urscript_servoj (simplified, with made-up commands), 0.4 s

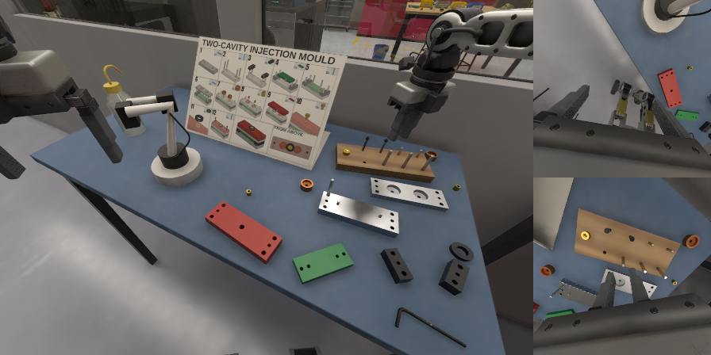R joints 114 46 -123 70 -69 82 3, 531 -356 966, 0 0 -100, 25 -97 0, 25. L joints 120 62 -95 118 -67 103 -111, 350 250 1072, 0 0 -100, 20 -98 0, 110. Torso joints 378. Base. Camera 121 -5 1253, 70 -5 -71, -6 -100 0
right: servoj([1.9849, 0.8066, -2.1476, 1.2248, -1.2068, 1.4267, 0.0556])
right: rq_move(196)
left: servoj([2.1016, 1.0865, -1.6544, 2.0609, -1.1662, 1.7934, -1.9351])
left: rq_move(0)
set_torso([0.378])
set_base([0.000, 0.000, 0.0000])

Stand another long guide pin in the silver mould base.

right: servoj([1.9647, 0.8069, -2.1502, 1.2184, -1.2162, 1.4051, 0.0495])
right: rq_move(195)
set_base([0.000, 0.000, -0.0001])
